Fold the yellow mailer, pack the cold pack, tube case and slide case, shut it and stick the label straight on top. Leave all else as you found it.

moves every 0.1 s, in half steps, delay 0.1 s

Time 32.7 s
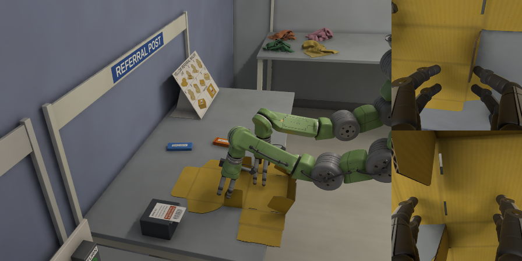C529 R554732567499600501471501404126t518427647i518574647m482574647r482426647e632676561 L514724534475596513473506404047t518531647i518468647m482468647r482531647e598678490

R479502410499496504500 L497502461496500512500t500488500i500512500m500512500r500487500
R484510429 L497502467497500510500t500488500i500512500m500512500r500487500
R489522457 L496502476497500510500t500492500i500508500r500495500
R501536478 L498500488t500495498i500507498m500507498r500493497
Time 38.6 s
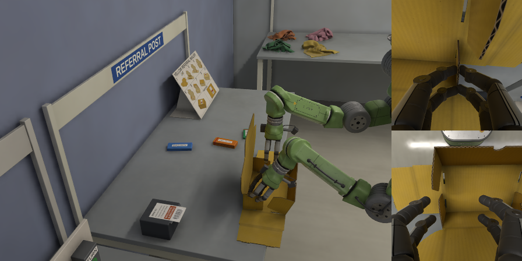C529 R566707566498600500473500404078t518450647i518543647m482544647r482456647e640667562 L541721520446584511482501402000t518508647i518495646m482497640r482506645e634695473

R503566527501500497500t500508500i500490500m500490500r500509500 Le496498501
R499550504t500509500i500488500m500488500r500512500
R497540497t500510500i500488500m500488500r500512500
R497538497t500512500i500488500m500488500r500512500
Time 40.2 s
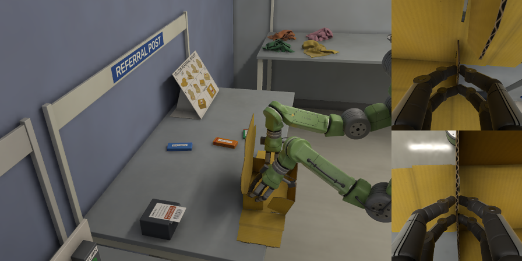C529 R568727574500600500473500404000t518492646i518507647m482508646r482493647e643675564 L541721520446584511482501402000t518508647i518495646m482497640r482506645e634695473

Rt500509496m500487494
Ri500487494
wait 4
R496502499
R494504500
hold
hold
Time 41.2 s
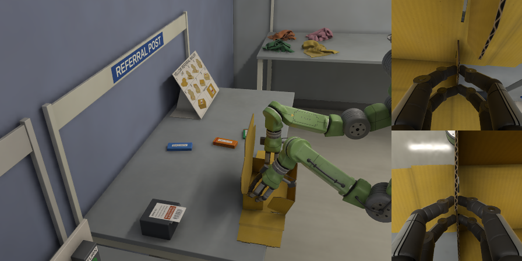C529 R567727574500600500473500404000t518492646i518506646m482507646r482493646e642675564 L541721520446584511482501402000t518508647i518495646m482497640r482506645e634695473

R495504493 L500534494t500486493i500515491m500512497r500483492
R494508487t500510495i500485492m500485492r500515492 L500532494t500494497i500507497m500506499r500492497
R491514480t500511495m500484492r500516492 L500530494t500501500i500499500m500501500r500500501
R490516476 L500526494m500500501r500501500
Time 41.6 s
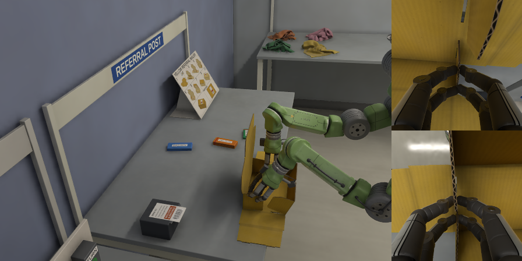C529 R567728572500600500473500404000t518492646i518506646m482507646r482493646e642676563 L541721520446584511482501402000t519509647i518495646m482496640r482506646e634695473

R492514477m500485493 L500520494t500501500i500498500m500499501r500502500
R496514482 L501510489t500501500i500498500m500497502r500501499
Ri500485492m500486494 L508478474t500503499i500496500m500495502r500503499
R502512493 L518446456t500503499i500495500m500491504
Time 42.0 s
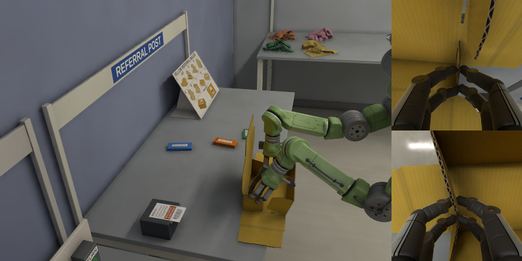C529 R565729569499600500473500404000t518492646i518506646m482506645r482493646e641677562 L541719517449585510482501402005t519512647i518491646m482495640r482510646e633694472

L530444433t500507499i500490500m500486504r500508500
L541468410499500498500t500511500i500486500m500481505r500513501
L542484396504502488500t500515500i500483500m500478503r500517501
L537492394509504476500t500516500i500482500m500478502r500519501
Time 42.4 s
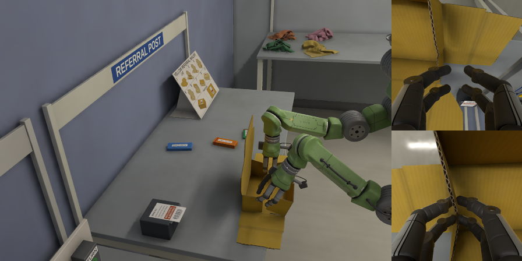C529 R564729569498600500473500404000t518492646i518506646m482507645r482493646e641677562 L549711499452587512482503402031t519524647i518478646m482475646r482522646e641693466

L525500394512504473500t500517500i500482500m500479501r500519500
L511508392512504473500t500517500i500481500m500480501r500519500
L496514389511504471500t500517500i500481500m500480500r500519500
L482518388511504471500t500517500i500481500m500481500r500518500
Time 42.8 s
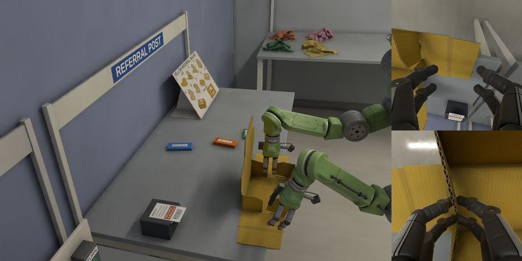C529 R564729569498600500473500404000t518492646i518506646m482507645r482493646e641676562 L553712479469593521480515403069t519543647i518458647m482453647r482542647e641691465

L477522390511504471500t500517500i500482500m500481500r500518500
L476528394511504471500t500518500i500482500m500482500r500518500
L485548408512504473500t500515500i500483500r500518500
L498572427512504473500m500495499
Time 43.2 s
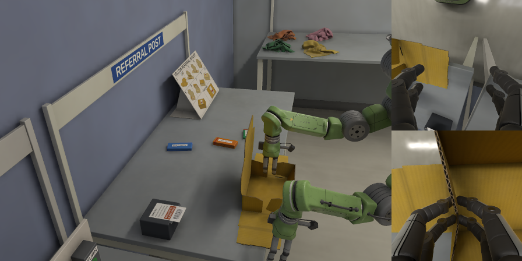C529 R564729568498600500473500404000t518492646i518506646m482507645r482493646e642677562 L548719454493594532482531407122t519569647i518431647m482426647r482569647e622683457

L510596456509504478500t500505500e471502476
L515600482505504483500e488514489
L512566498501502491500
Ri500484492m500487495r500515494 L507522502
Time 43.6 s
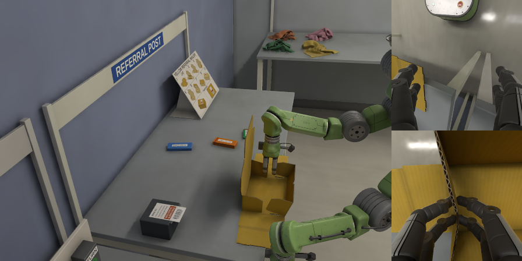C529 R564729568498600500473500404000t518492646i518506646m482507645r482493646e642677562 L551738448507592538484539409126t519574647i518426647m482426646r482575647e617685454

hold
hold
hold
hold
hold
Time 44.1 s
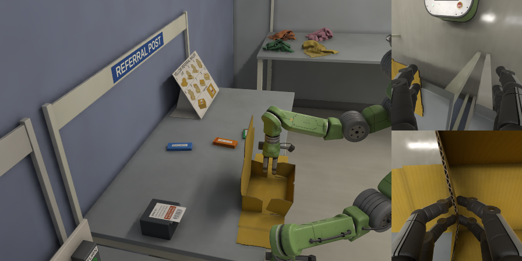C529 R564729568498600500473500404000t518492646i518506646m482507645r482493646e641677562 L551738448507593537484538409126t519574647i518426647m482426646r482575647e618685454

L501498502
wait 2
L503498501
hold
Rt500518490i500476486m500479489r500523488 L501510497500498500500
R507516502t501523487i500469480m500472484r500530482 L501528489
Rt501523487i500468479m500471483r500531482 L501544489500498500500
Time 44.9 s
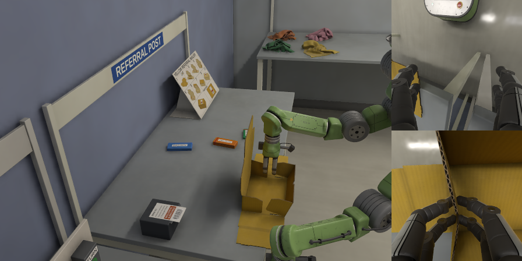C529 R564729568498600500473500404000t518493646i518506646m482506645r482494645e641677562 L551741447506592538485538409126t519574647i518426647m482426646r482575647e618686454

R506516500 L501554497
R506518500 L505548515
L511528537
L514504546
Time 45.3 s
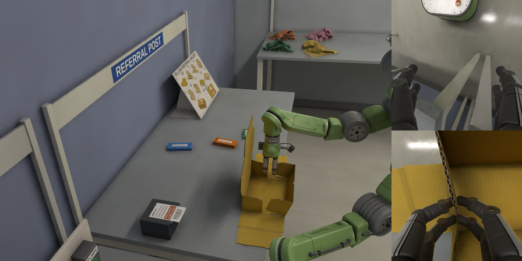C529 R564729568498600501473500404000t518493646i518506646m482506645r482494645e642677562 L552750450506592538485538409126t519574647i518426647m482426646r482575647e620689455

L513480542
L509456533499498503500
L506434523498498507500
R506518500500500500500 L507420521496500508500
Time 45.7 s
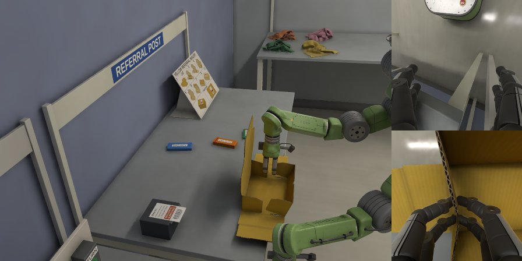C529 R564729568498600501473500404000t518493646i518506646m482506645r482494645e641677562 L554742457503593536485537408126t519574647i518426647m482426647r482575647e625689458

R509518501501500504500 L507416525492504507500
R509520501504500511500t500521488m500470482r500531481 L506418536489508506500m500499500
R511522501505500520500 L506422547492510507500
R511522501506498523500 L506432555496512508500
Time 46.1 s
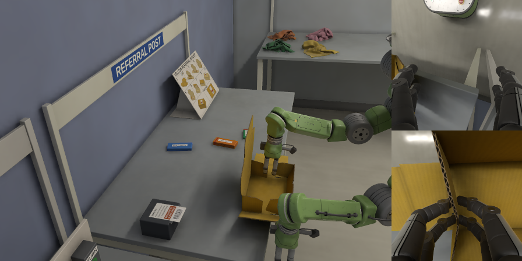C529 R564730568487599504473500404000t518493646i518506646m482506645r482494645e648681561 L555724464499595530479529407126t519574647i518426647m482427647r482575647e628685461

R511524501506498523500e535522496 L505442564500516506500e506470513
R511524501506500523500 L498452575500522506500t500497500i500503500m500502500r500496500e498472513
R511524502507500525500 L489460584499528511500t500493502i500510503m500510503r500489503e488484515
R511522502508498523500 L485470592498524511500t500487503i500521505m500519505r500479505e487494517
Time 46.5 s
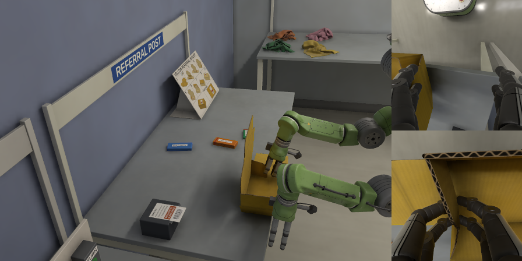C529 R564731568469595509473500404000t517493646i518506646m482506645r482494645e659686560 L555713479498596529462526411124t519570648i518430648m482432648r482570648e628680464

R510522503506498517500e546512497 L487478596494514508500t500478504i500533505m500532504r500467505
R509520501501500510500 L492492594494502502500r500473503
L497508584497492492500t500483500i500526499m500524498r500474499
L502522567500486487500t500492498i500511497m500508497r500489497
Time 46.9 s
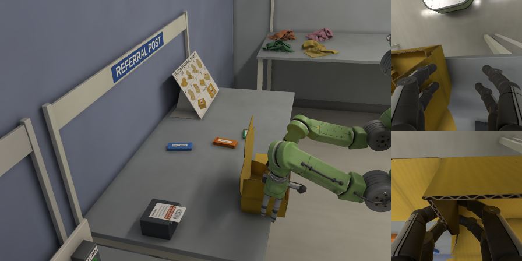C529 R564731568460591511474500404000t517493646i518506646m482506645r482494645e665687560 L552711499498597525459522411068t519547652i518463652m482466652r482537653e624680469

L506530549504486486500t500510495i500480494m500476494r500520494
L509534533504486486500t500501496i500487495m500480494r500513495
L513538525503486484500t500503497i500479496m500474494r500514496
Rt501522487i500470480 L512528523502488487500t500493499i500486498m500482496r500499498
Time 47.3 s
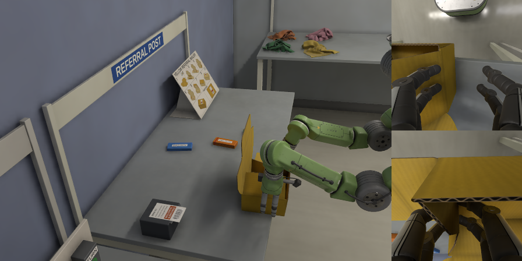C529 R565731569460591511473500404000t518493646i518505646m482506645r482493645e666687560 L554717506505596527471528408065t519548647i518467644m482465644r482546647e621682471

L507504521t500501500i500478501m500476499r500502500
L502488529t500496500i500481502m500487500r500497500
L494490544t500498500i500484502m500499502
L493496541i500491501m500509503
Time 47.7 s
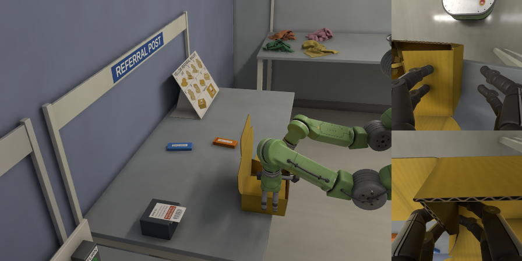C529 R565731569460591511473500404000t518493646i518505646m482506645r482493645e666687560 L554715513508596528475529408078t519545647i518451646m482445644r482545647e618681474

L496500520t500499500i500495501m500511503
Li500499500
Li500503500m500506501
Li500508500m500505500
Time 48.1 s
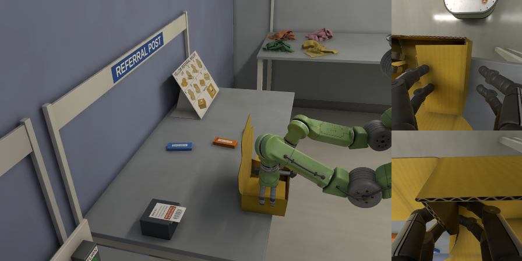C529 R565731569460591511473500404000t518493646i518505646m482506645r482493645e666687560 L553715516507596528475528408081t519544647i518447646m482453647r482544647e617681475

Li500508500m500505500
L501514504t500495500i500504500m500506500r500494500
L506540513t500490500i500507500m500510500r500489500
L506554513496500501500t500489500i500512500m500512500r500488500
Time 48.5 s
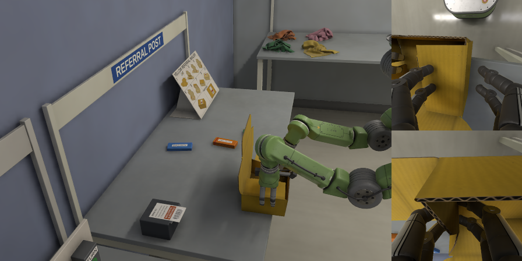C529 R565731569460591511473500404000t518493646i518505646m482506645r482493645e666687560 L554719517507596528475529408068t519539647i518455646m482458646r482539647e618683475

L503552503490502501500t500488500i500512500m500512500r500488500
L500540494484502503500t500495500i500512500m500499500r500495500
L498530488477500506500t500495500i500503501r500495500
L499524492469500509500t500497499i500504500m500505500r500495499
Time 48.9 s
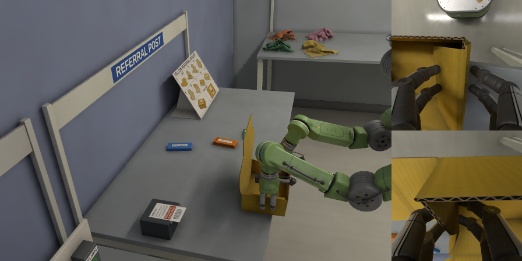C529 R565731569460591511473500404000t518493646i518505646m482506645r482493645e666687560 L554728516505598517473518405047t519529647i518466646m482463646r482530647e619685476

L500522500462500511500t500494498i500508499m500512499r500492498
Rt500522487i501470481 L503520508460500512500t500494498i500509498m500513498r500492498
L504518511463500511500t500495499i500508499m500509499r500494499
L503514509472500510500t500496500i500506499m500507499r500495499
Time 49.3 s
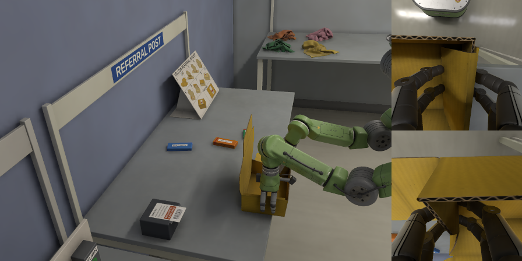C529 R565731569459591511474500404000t518493646i518505646m482506645r482493645e666687560 L554732517497599489473488404034t519523645i518473645m482474645r482523645e619684482

L502508506483500506500t500495500i500505500m500506500r500493499
L500506500t500493499r500491498
L498504494t500491498i500505499m500505499r500488497
L499502490506500498500t500490497i500507498m500507498r500486496
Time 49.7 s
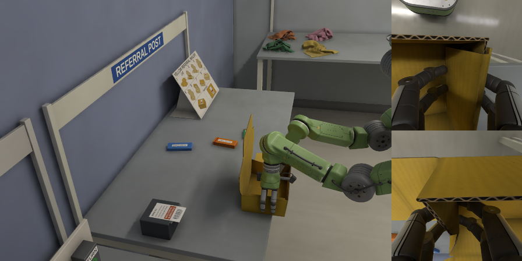C529 R565731569459591511473500404000t517493646i518505646m482506645r482493645e666687560 L554733516494598481474480406026t519520645i518478645m482478645r482520645e619684484

L498500488511500496500t500491498i500509498m500510498r500487497
L497498491515500495500t500492498i500510497m500511497r500488497
L498496494518500496500t500492498i500511497m500512497r500488497
L501496497516500497500t500491497i500510497m500511496r500488496
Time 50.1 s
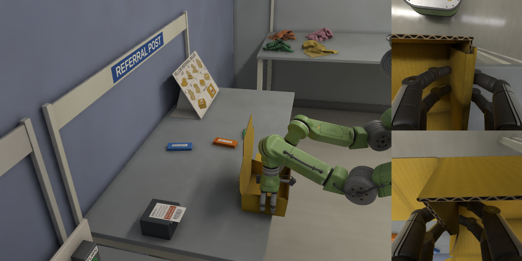C529 R565731569459591511473500404000t517493646i518505646m482506645r482493645e666687560 L553733514497599490473489404009t519512644i518486643m482487643r482511643e619685481

Lt500491497i500509498m500511497r500486495
Lt500490497i500508498m500510497r500485495
Lt500490496i500509497m500511496r500484494
Lt500489496i500511496m500513495r500483493
Lt500488495i500512495m500514494r500482491
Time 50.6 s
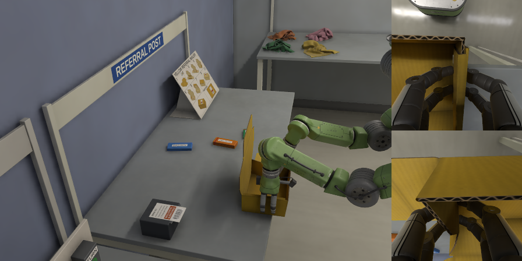C529 R565731569460591511473500404000t517493646i518505646m482506645r482493645e666687560 L553732514497600493473492404004t519509644i518489643m482489644r482509644e620685480

Lt500488494i500513494m500515493r500481490
L502502506497500499500t500487493i500514493m500516492r500480489
Ri501471482m501470481r501531480 L502508506490500501500t500486493i500515493m500517492r500479489
L505512507487500505500t500485492i500516492m500518491r500478488
L505518507484500503500i500517492m500519490r500477487
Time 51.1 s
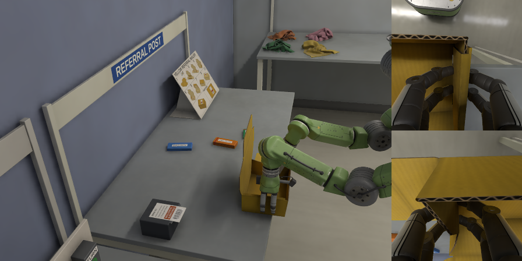C529 R565731569459591511473500404000t517493646i518506646m482506645r482493645e666687560 L553733514495599486474486405003t519509644i518490643m482490643r482509644e619685481

L504520505488500502500t500492496i500508497m500510496r500488495
L505520502494500500500t500499500i500499501m500499501r500499500
Lt500501500i500498501m500498501r500499500
L503518501i500497501m500497501r500500499
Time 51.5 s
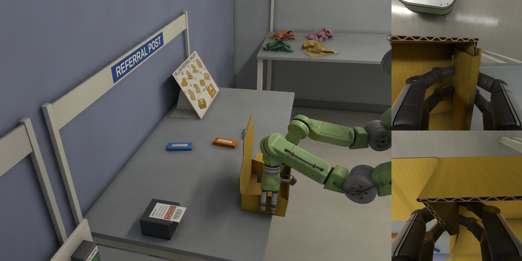C529 R565731569459591511473500404000t517493646i518506646m482506645r482494645e666687560 L554735514494598480474479406007t519512645i518489643m482489643r482512645e619685483

L501502502t500500499i500497500m500497500r500500499
L501488502t500501499i500497500m500497500r500501499
L499486503t500508501i500491502m500491502r500507501
L498490501t500510501i500488503m500489503r500509502
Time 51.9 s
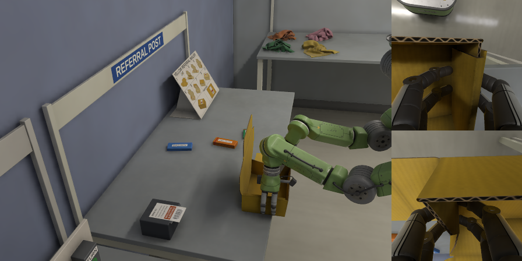C529 R565731569460591511473500404000t517493646i518506646m482506645r482494645e666687560 L554734514494598480474479406013t519514645i518485643m482485644r482514644e619685483

Li500487503m500488503r500509502
Lt500503501i500492502m500491502r500504501
Li500499500m500494501
Li500502500
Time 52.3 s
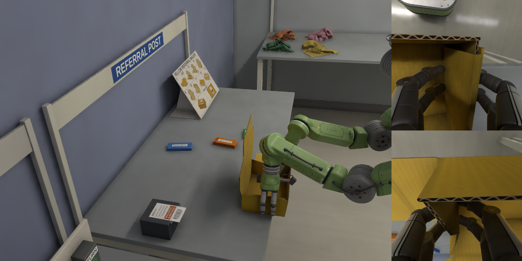C529 R565731569460591511473500404000t517493646i518506646m482506645r482494645e666687560 L553733514494598480474480406034t519523646i518472646m482471647r482523646e619684483

Lm500501500
L499502498i500503500m500505499
L501502496m500506499
Lm500505500
Li500502500
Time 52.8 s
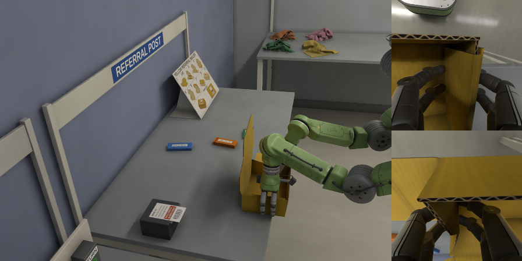C529 R565731569460591511474500404000t517493646i518506646m482506645r482494645e666687560 L553733514494598480474480406033t519523647i518474647m482474647r482523646e619684483

Lm500503500
Lm500504499
L497494499
L492474496504500499500
